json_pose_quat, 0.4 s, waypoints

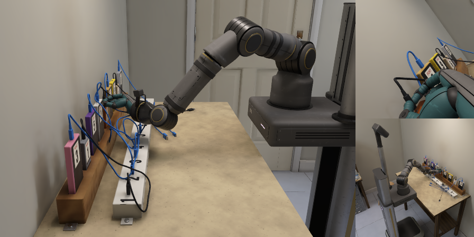R 672 81 954, 100 0 -6, 1 -99 12, 0, tips 20 32 91, 16 46 92, 6 38 53. Base. Camera 473 1068 1243, -3 -94 -33, -100 3 1
{"arm": {"position": [0.672, 0.081, 0.954], "rotation": [0.041, 0.727, 0.047, 0.684], "gripper": 0.000, "thumb": [0.020, 0.032, 0.091], "index": [0.016, 0.046, 0.092], "middle": [0.006, 0.038, 0.053]}, "base": [0.000, 0.000, 0.000]}

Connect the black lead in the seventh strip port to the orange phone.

{"arm": {"position": [0.670, 0.085, 0.944], "rotation": [0.062, 0.729, 0.067, 0.678], "thumb": [0.018, 0.053, 0.075], "index": [0.021, 0.024, 0.075]}}
